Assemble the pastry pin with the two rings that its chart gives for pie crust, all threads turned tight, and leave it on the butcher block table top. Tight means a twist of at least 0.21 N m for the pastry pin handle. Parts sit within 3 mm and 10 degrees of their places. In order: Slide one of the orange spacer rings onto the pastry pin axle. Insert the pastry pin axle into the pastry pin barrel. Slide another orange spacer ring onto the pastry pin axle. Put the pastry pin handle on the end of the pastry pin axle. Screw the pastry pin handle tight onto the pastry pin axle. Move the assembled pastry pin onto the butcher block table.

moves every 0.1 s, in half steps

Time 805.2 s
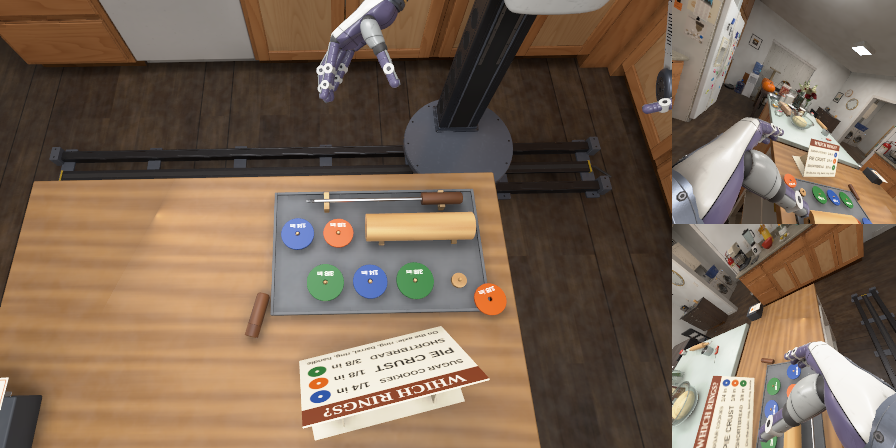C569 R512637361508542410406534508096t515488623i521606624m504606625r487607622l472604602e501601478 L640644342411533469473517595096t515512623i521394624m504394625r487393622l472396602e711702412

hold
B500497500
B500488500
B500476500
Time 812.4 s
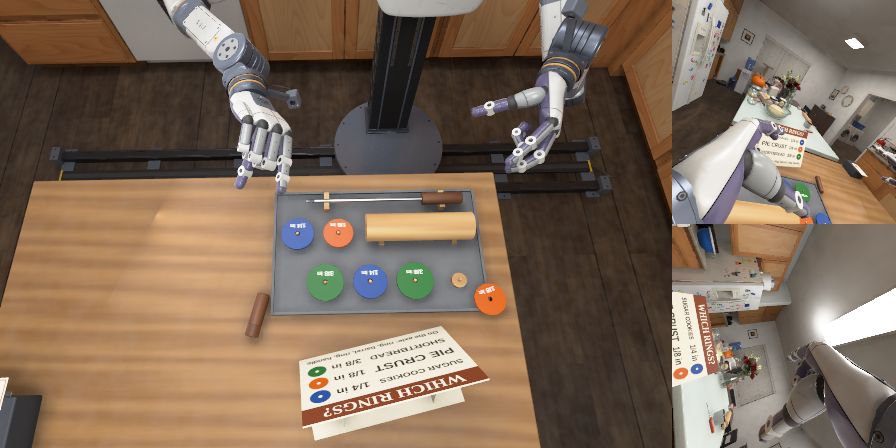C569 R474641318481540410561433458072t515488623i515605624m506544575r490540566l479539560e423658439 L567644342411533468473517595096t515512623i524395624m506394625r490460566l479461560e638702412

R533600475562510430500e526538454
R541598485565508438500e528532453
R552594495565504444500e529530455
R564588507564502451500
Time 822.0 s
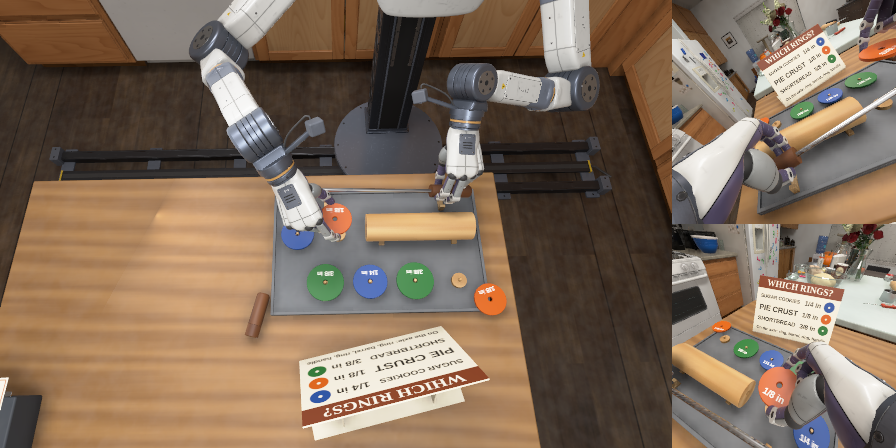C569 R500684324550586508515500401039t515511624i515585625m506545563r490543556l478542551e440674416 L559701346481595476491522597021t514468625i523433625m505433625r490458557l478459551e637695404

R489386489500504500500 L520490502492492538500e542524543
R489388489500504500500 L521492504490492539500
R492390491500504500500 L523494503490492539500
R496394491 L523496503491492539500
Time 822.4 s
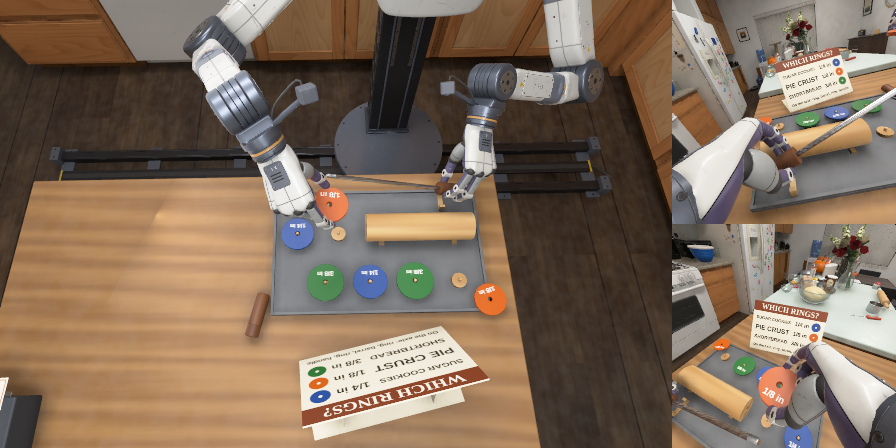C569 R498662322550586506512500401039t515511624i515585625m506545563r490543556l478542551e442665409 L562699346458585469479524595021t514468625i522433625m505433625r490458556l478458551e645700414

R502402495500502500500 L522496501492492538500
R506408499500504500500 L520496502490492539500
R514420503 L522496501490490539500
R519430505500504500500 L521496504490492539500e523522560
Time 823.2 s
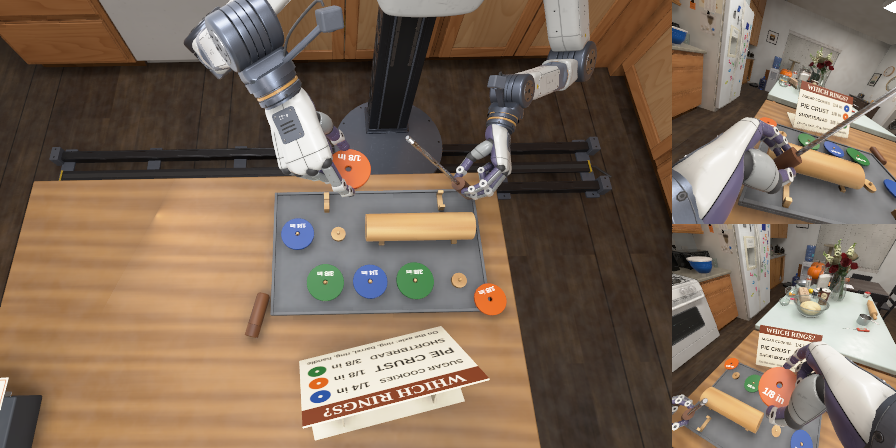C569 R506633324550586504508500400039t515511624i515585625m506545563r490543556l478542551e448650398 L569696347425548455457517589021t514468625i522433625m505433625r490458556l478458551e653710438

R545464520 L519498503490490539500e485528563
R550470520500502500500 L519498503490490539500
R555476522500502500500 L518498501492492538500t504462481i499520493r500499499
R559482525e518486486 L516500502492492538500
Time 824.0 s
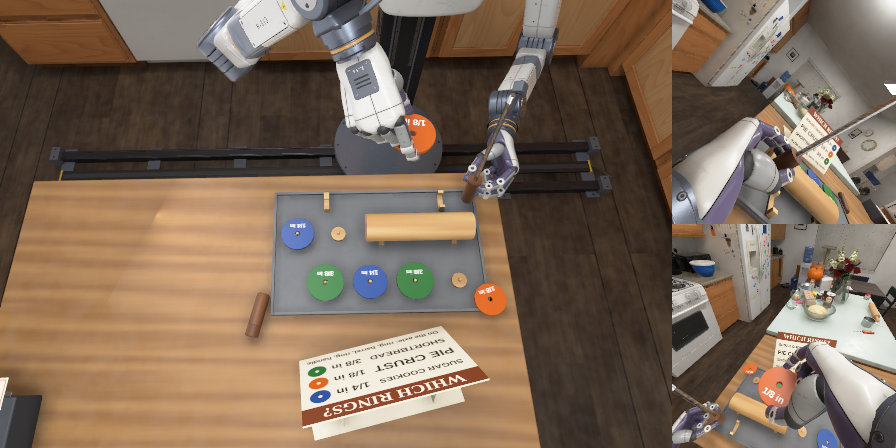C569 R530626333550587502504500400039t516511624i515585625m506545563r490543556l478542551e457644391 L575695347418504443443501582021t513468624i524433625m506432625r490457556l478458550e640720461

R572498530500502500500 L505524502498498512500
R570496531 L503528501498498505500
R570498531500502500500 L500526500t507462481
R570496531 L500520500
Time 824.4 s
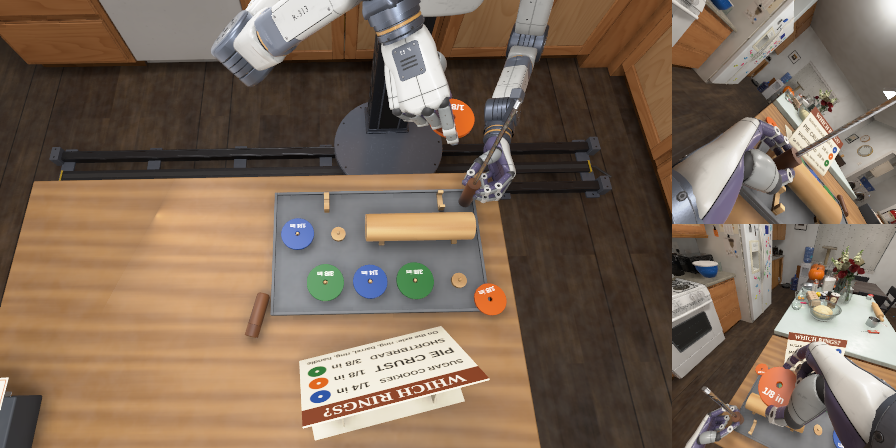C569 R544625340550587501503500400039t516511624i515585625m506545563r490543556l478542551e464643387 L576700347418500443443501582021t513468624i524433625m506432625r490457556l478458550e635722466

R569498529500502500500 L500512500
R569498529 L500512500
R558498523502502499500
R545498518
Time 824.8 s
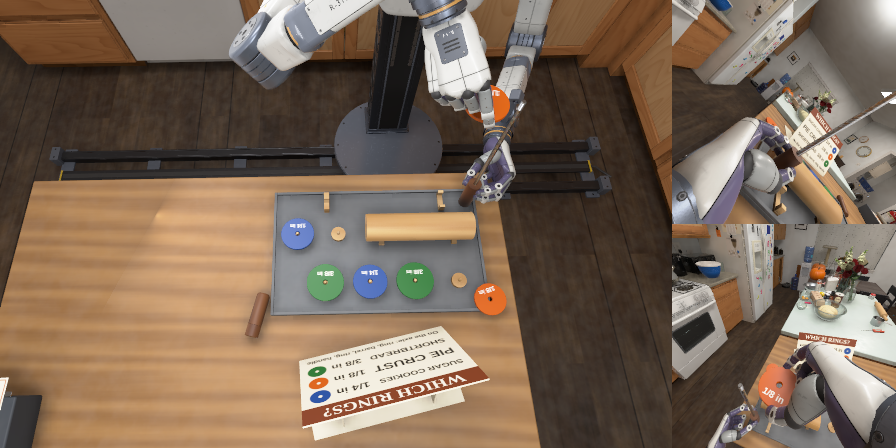C569 R557625345550587501502500400039t516511624i515585625m506545563r490543556l478542551e472640383 L576701347418499442442501582021t515468624i525433625m506432625r490457556l478458550e634722467

R525498509
R512500503
R503500501 L498510501504500500500
hold
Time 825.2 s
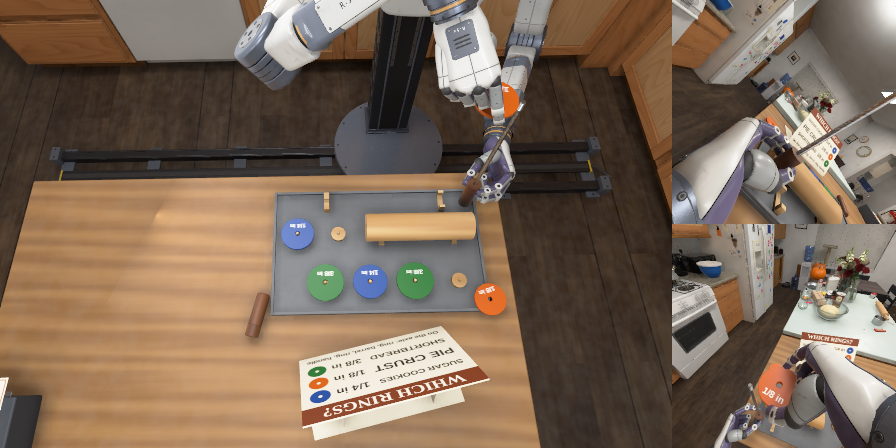C569 R560625346550586501502501400039t516511624i515585625m506545563r490543556l478542551e475640382 L576701347418499442442501582021t515468624i525433625m506432625r490457556l478458550e634722467

hold
hold
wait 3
R498500496
hold
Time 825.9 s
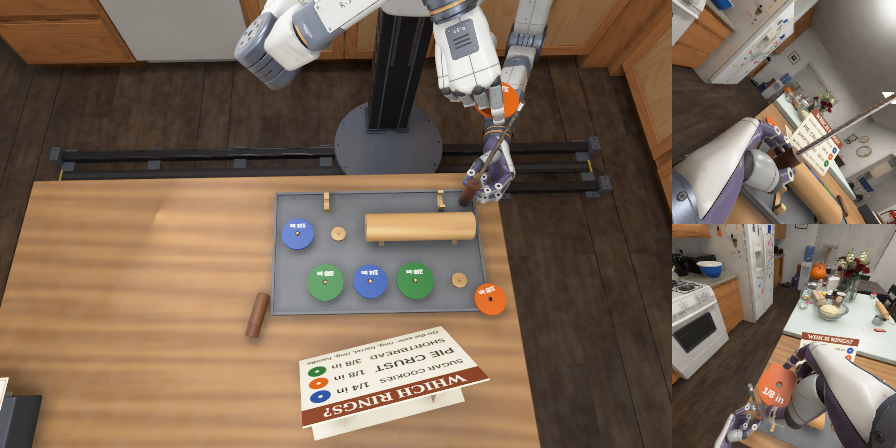C569 R560624346550586501502501400039t516511624i515585625m506545563r490543556l478542551e475640382 L576701347418499443442501582021t515468624i525433625m506432625r490457556l478458550e634722467

hold
hold
L501510497
hold
L501510497
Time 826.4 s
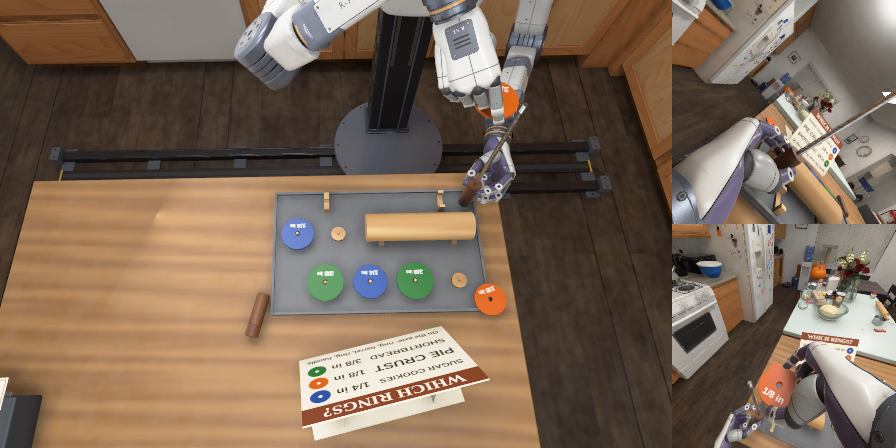C569 R560624346550586501502501400039t516511624i515585625m506545563r490543556l478542551e475640382 L576701347418499443443500582021t515468624i525432625m506432625r490457556l478458550e635722466

hold
hold
hold
L501508497
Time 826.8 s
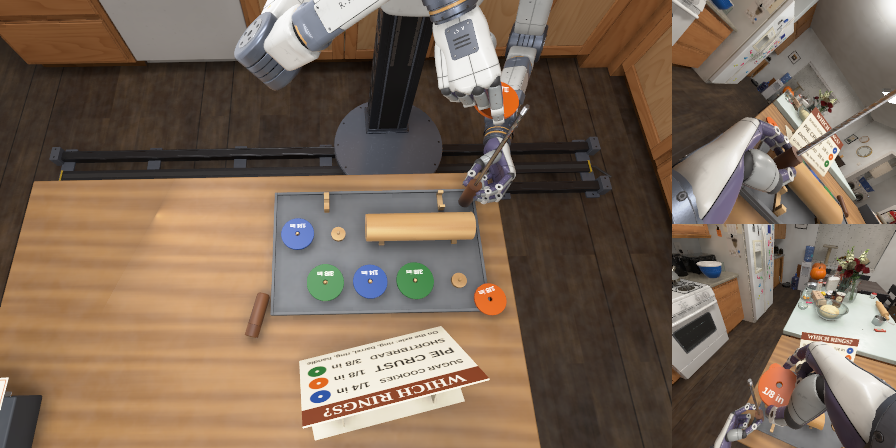C569 R560624346550586501502501400039t516511624i515585625m506545563r490543556l478542551e475640382 L576701346418499443443500582021t515468624i525432625m506432625r490457556l478458550e635722466

Lt504463482i496521493
L501508497
hold
hold
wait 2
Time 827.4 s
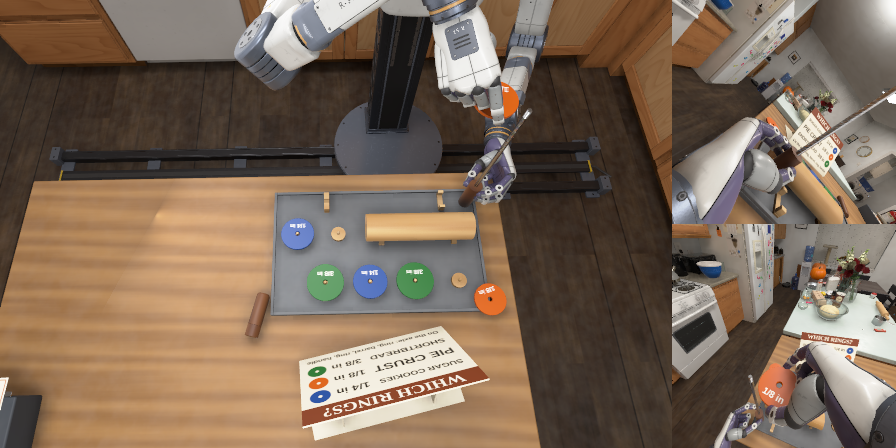C569 R560624346550586501502501400039t516511624i515585625m506545563r490543556l478542551e475640382 L576701346418499443443500582021t515468624i523432625m506432625r490457556l478458550e635722466

R518504497498500501500
R536506498
R553508497498500501500
R557508495498502501500
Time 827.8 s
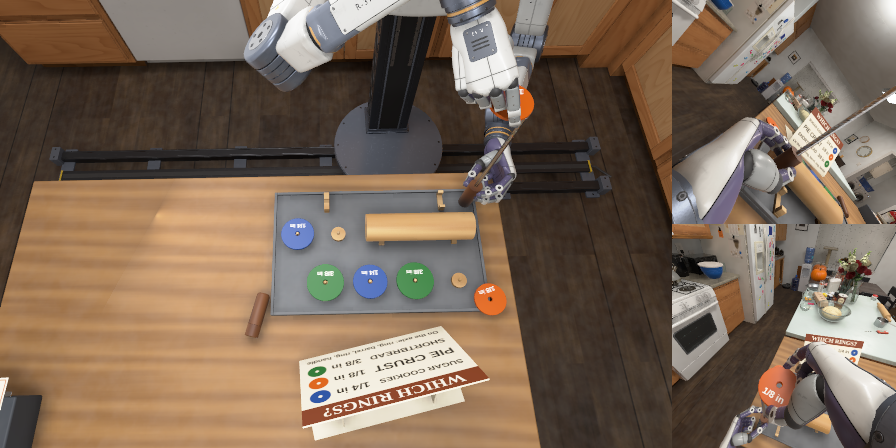C569 R567625346550587500502499400039t516511624i515585625m506545563r490543556l478542551e479639381 L576701346418499443443500582021t515468624i523432625m506432625r490457556l478458550e635722466

R550508496
R538506497497500499500
R523504497
R512504497
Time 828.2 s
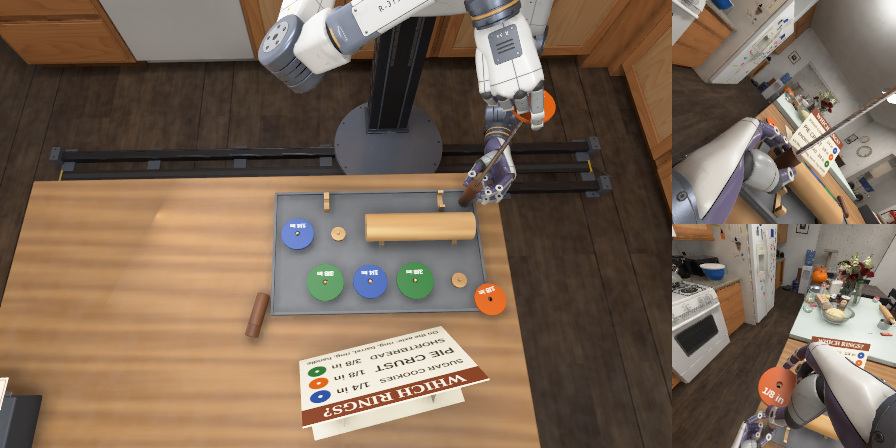C569 R574626345550587499501498400039t516511624i515585625m506545563r490543556l478542551e485639379 L576701346418499443443500582021t515468624i523432625m506432625r490457556l478458550e635722466

R504508498
R502512499e496500502
R499514498
R499514498
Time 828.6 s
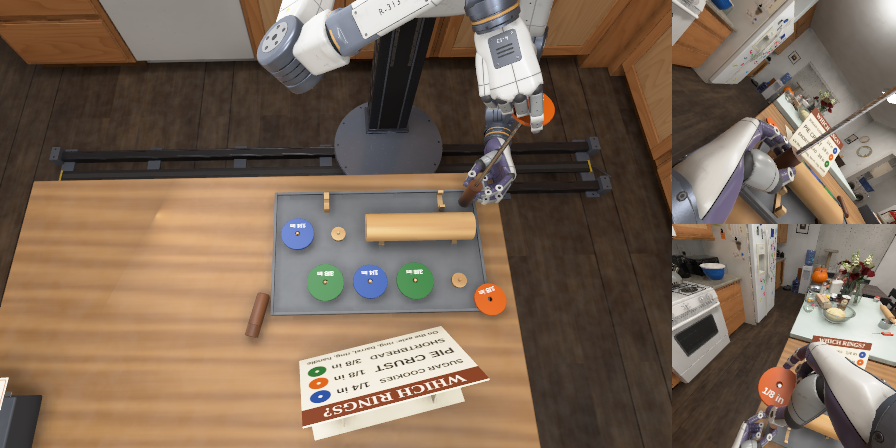C569 R574629345550587499501498400039t516511624i515585625m506545563r490543556l478542551e485639380 L576701346418499443443500582021t515468624i523432625m506432625r490457556l478458550e635723466

R499514498 Lt503463482m500520491
R501512497
hold
R500504500
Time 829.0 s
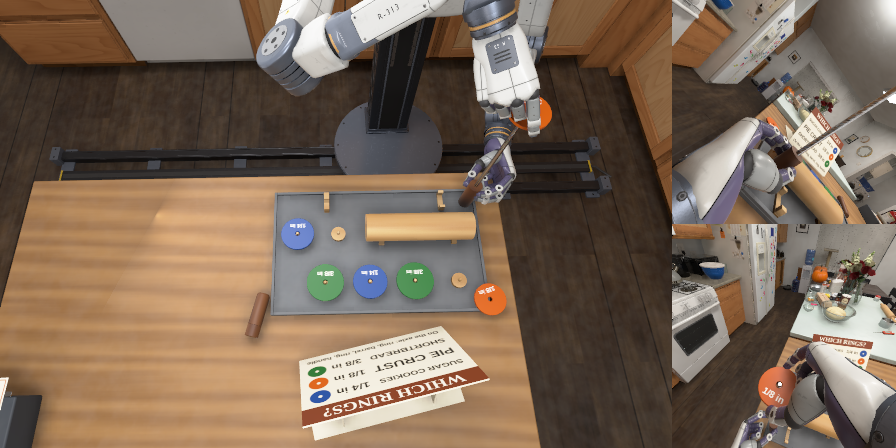C569 R575630345550587499501498400039t516511624i515585625m506545563r490543556l478542551e484641380 L576701346418499443443500582021t515468624i523432625m507432625r490457556l478458550e635723466

R500502500
hold
L501508497
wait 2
R501526497
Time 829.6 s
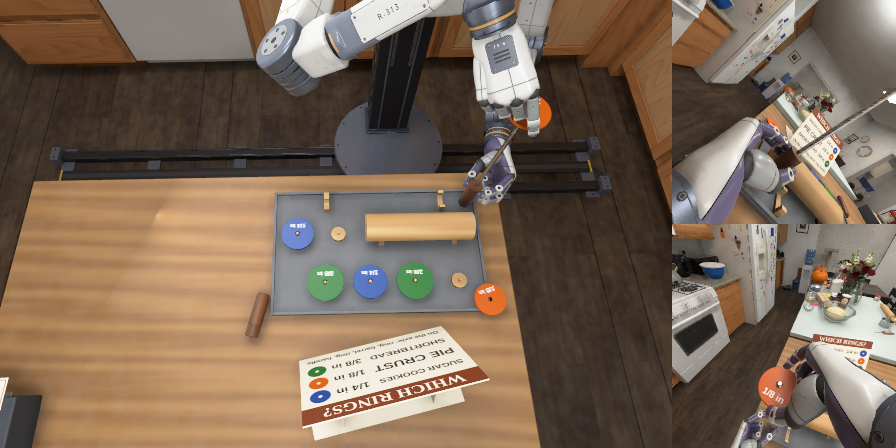C569 R574631345550586499501498400039t516511624i515585625m506545563r490543556l478542551e484641380 L576701346418499443443500582021t515468624i523432625m508432625r490457556l478458550e635723466

R501554497
R499580498
R499590498
R499596498
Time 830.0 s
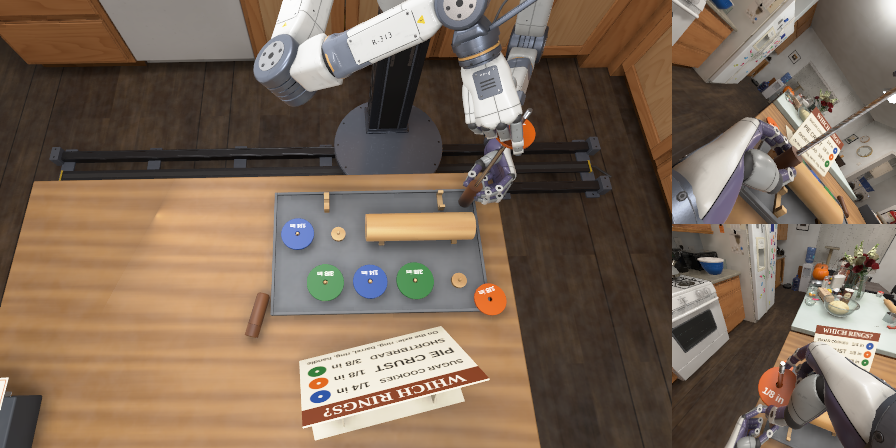C569 R574647345550587499501498400039t516511624i515585625m506545563r490543556l478542551e481650381 L576701346418499443443500582021t515468624i523432625m508432625r490457556l478458550e635722466

R499596498e477556517
R499596498e477552518
R499594498
R502596499
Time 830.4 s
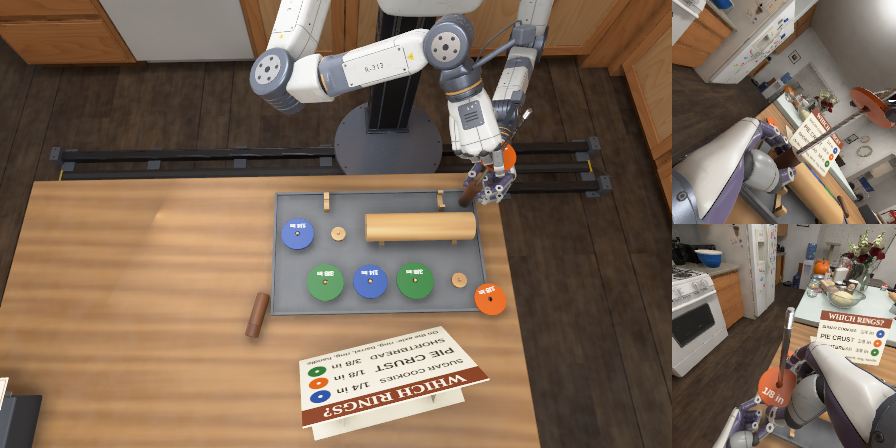C569 R574666345550587499501498400039t516511624i515585625m506545563r490543556l478542551e477661385 L576701346418499443443500582021t515468624i523432625m508432625r490457556l478458550e635722466

R502596499
R502594499
R499594498e486546523
R499584498e487536521
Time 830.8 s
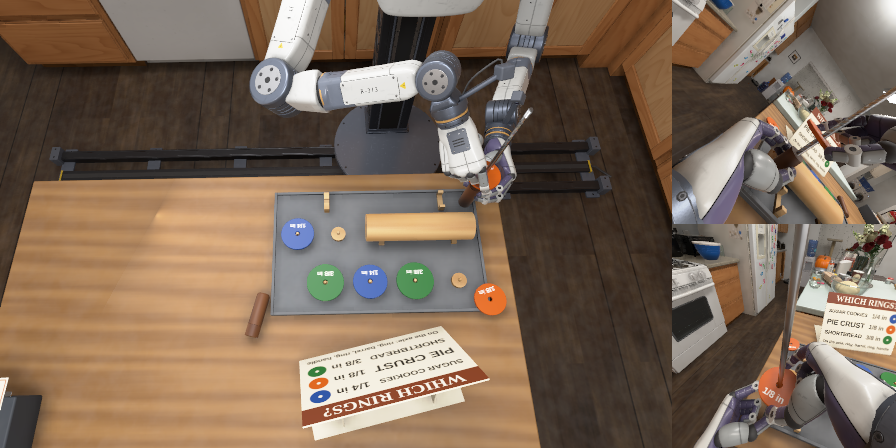C569 R574685345550587499502498400039t516511624i515585625m506545563r490543556l478542551e474672389 L576701346418499443443500582021t515468624i523432625m508432625r490457556l478458550e635722466

R499566498
R500544500
R500526500 Lt502463482
R502512499
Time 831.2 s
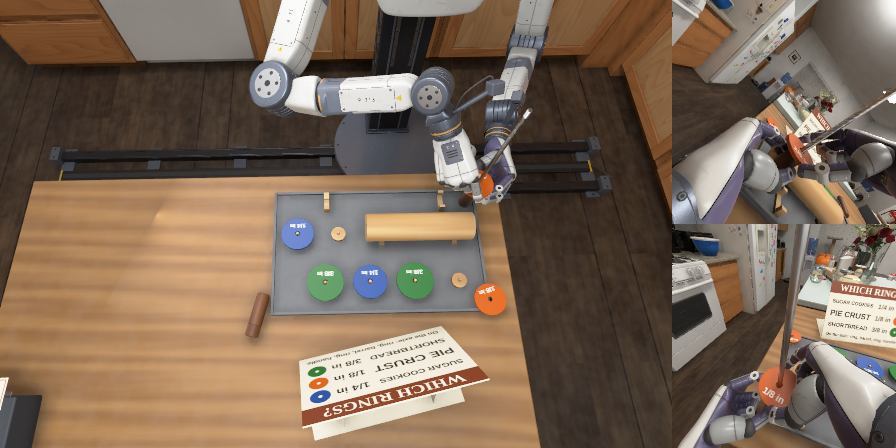C569 R574693345550586499501498400039t516511624i515585625m506545563r490543556l478542551e473677392 L576701346418499443443500582021t515468624i523432625m508432625r490457556l478458550e635722466

hold
hold
hold
hold
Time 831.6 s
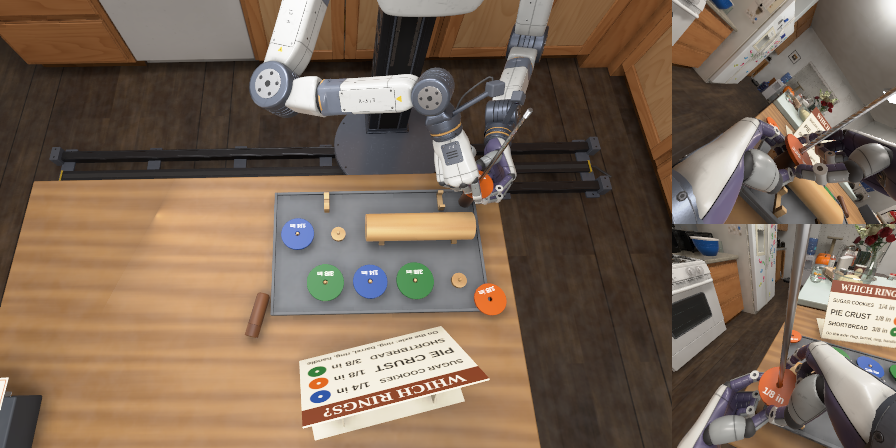C569 R575693345550587499501498400039t516511624i515585625m506545563r490543556l478542551e473677392 L576701346418499443443500582021t515468624i523432625m508432625r490457556l478458550e635722466

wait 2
Rt500509499i500491500
Rt501500500i500499500
Rt500498500i500502500
R499502498t500496500i500504500
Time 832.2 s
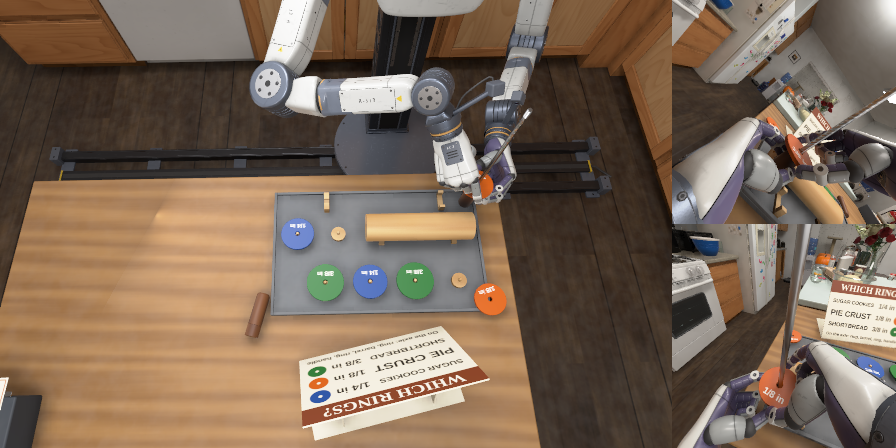C569 R575693345550587499501498400042t516509624i515587625m506545563r490543556l478542551e473677392 L576701346418499443443500582021t515468624i523432625m508432625r490457556l478458550e635722466

Rt500490500i501509500m500499503r500499502l500499501
Rt500490500i501509500m500499507r501496503l501497503
Rt500493500i500505500m500498507r500499505l500499504
Ri499500500m500499507r500499504l500499503
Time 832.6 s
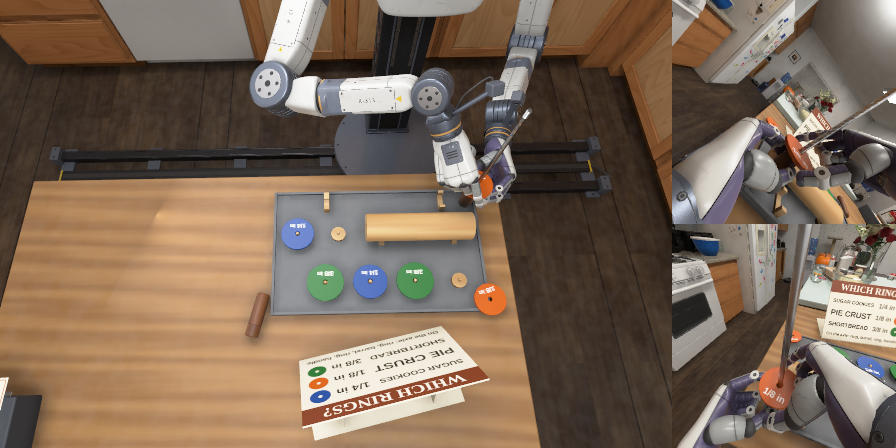C569 R575693345550587499501498400055t515499624i516596625m506544569r490540559l478540553e473677392 L576701346418499443443500582021t515468624i523432625m508432625r490457556l478458550e635722466

R491496499t499498500i499500500m500500505r500500507l500499506
R475488498t500498500i500501500r500499505
R459482496499500503500t500495500i500504500r500499504
R449480493498502505500r500500502
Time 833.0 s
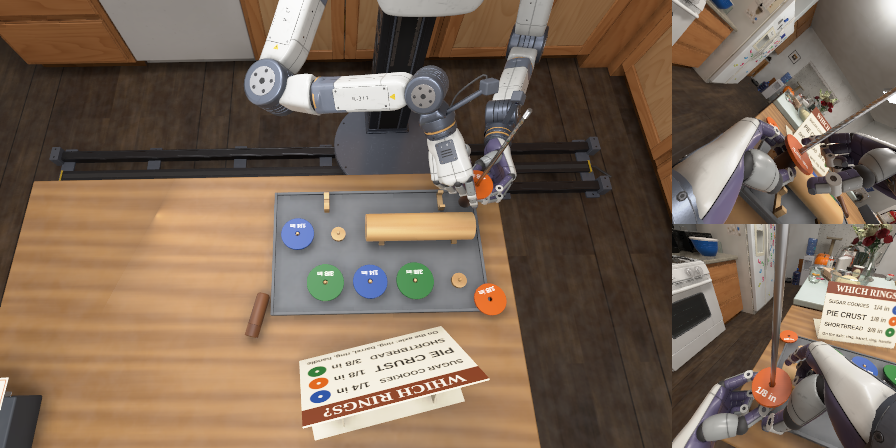C569 R570691345550587499501498400058t515497624i515597625m506543574r490540565l478539559e469676393 L576701346418499443443500582021t515468624i523432625m508432625r490457556l478458550e635722466

R451484488492502512500t500496500i500504500
R458494479488504518500
R467504473482506525500t500498500i500502500
R469510468479508528500i500501500
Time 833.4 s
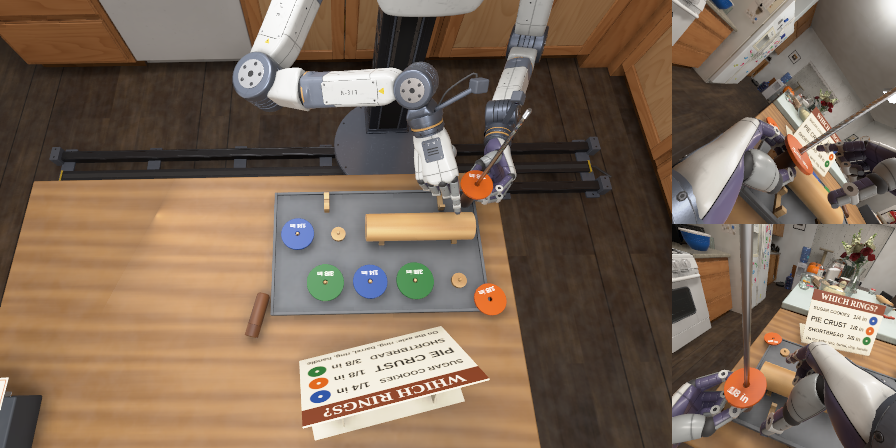C569 R561690341539591490499490401065t515492624i515601625m506544574r490540566l478539559e465673394 L576701346418499443443500582021t515468624i523432625m508432625r490457556l478458550e635722466

R471512467478506531500t500498499i500502499
R472512466478506531500e506482489
R472512466478508531500t500497499i500503499e506482489
R472514466478508531500 Lt501464483
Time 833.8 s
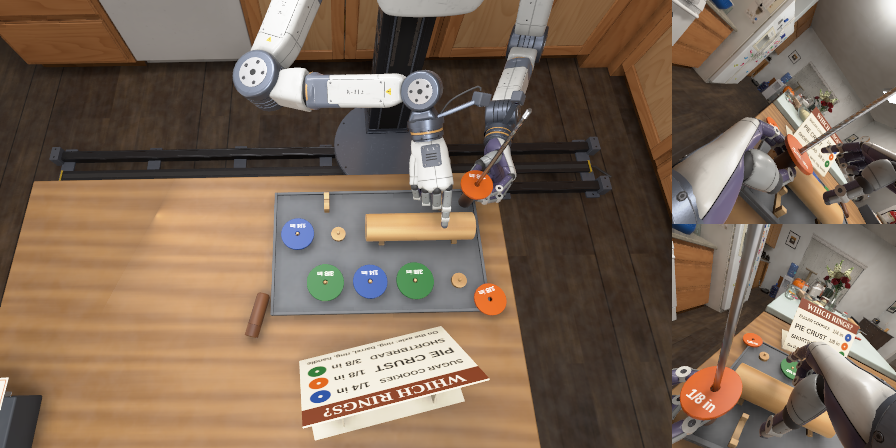C569 R554692334518595475498475403068t515491624i515603624m506544574r490540566l478539559e466670392 L576701346418499443443500582021t515468624i523432625m508432625r490457556l478458550e635722466

R477514471481506528500t500497500i500502500
R481512476485504522500
R486508482489504515500
R492504491493502509500
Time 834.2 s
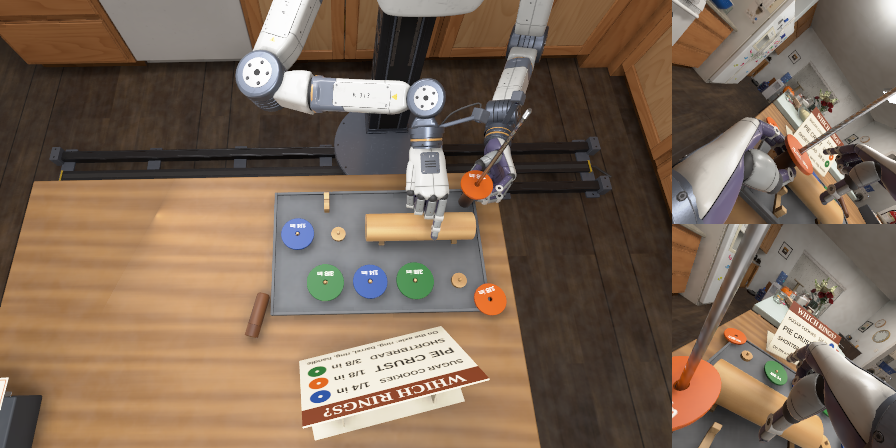C569 R549694329502593464500464407071t515487623i515604624m506544574r490540566l478539559e468669391 L576701346418499443443500582021t515468624i523432625m508432625r490457556l478458550e635722466

R496502495
R499502498
hold
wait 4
R502502499
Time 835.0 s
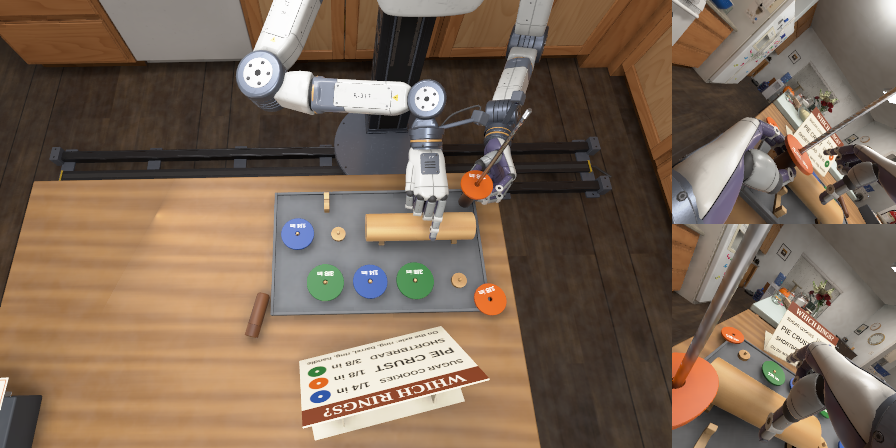C569 R549694328500593463500463407071t515488623i515603624m506544574r490540566l478539559e468669391 L576701346418499443443500582021t515468624i523432625m508432625r490457556l478458550e635722466

hold
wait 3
Ri502502500m500500506
Ri505502500m499506526
Ri507502500m499531546
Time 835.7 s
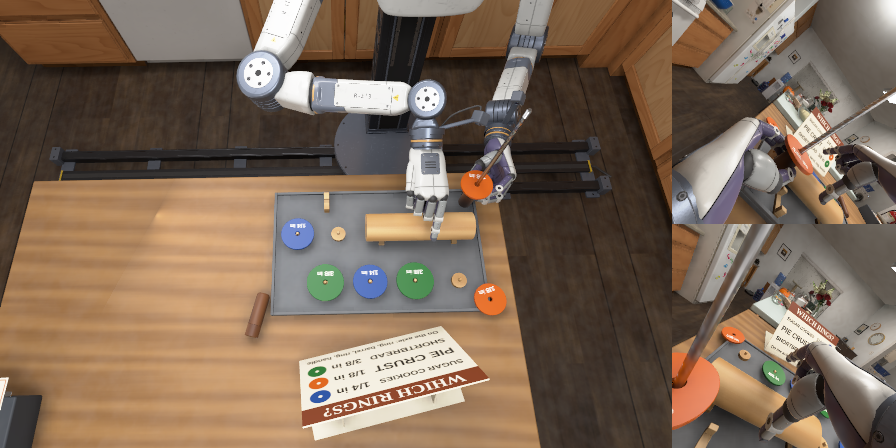C569 R549694328500593463500463407071t515488623i517605624m506543582r490540566l478539559e468669390 L576701346418499443443500582021t515468624i523432625m508432625r490457556l478458550e635722466

Ri507501500m500557544
hold
Rm502536506
Rm501515499
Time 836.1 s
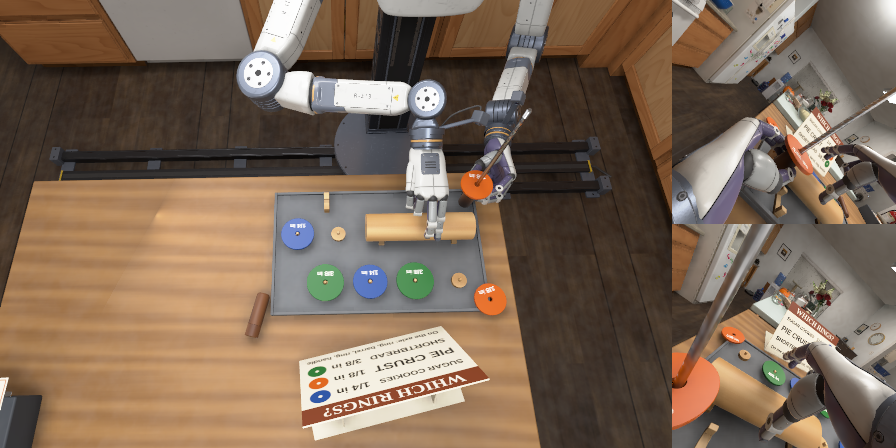C569 R549694328500593463500463407096t515488623i524604625m506599626r490540566l478539559e468669390 L576701346418499443443500582021t515468624i523432625m508432625r490457556l478458550e635722466

hold
R499502498t500508501i500493500m500492500
R499510498t500510501i500489500m500487500
R499522498t500510501
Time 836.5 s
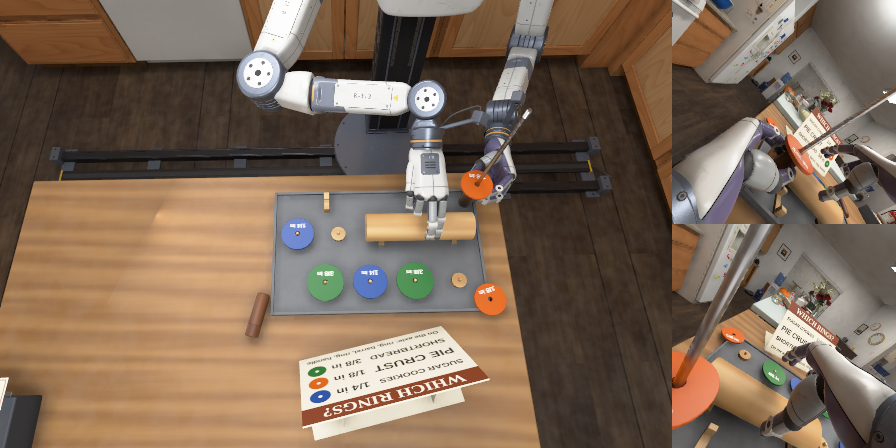C569 R549695328500593463500463407088t515494624i524597626m506598625r490540566l478539559e468669391 L576701346418499443443500582021t515468624i523432625m508432625r490457556l478458550e635722466

R499530498t500507501m500495500
R499534498t500506500i500498500m500498500
R499534498t500502500i500499500
R500536500e498510505
